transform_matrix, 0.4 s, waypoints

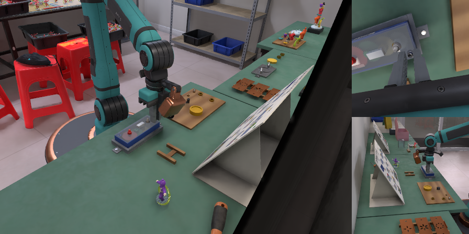R 391 -237 55, 0 0 -100, 39 92 0, 13. Camera 668 -917 570, -24 79 -57, 94 33 6
matrix: -0.921 0.391 0.003 0.391 0.391 0.921 0.001 -0.237 -0.002 0.002 -1.000 0.055; gripper: 0.013

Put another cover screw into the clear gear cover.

matrix: -0.985 0.175 0.005 0.398 0.175 0.985 -0.005 -0.196 -0.006 -0.004 -1.000 0.091; gripper: 0.019
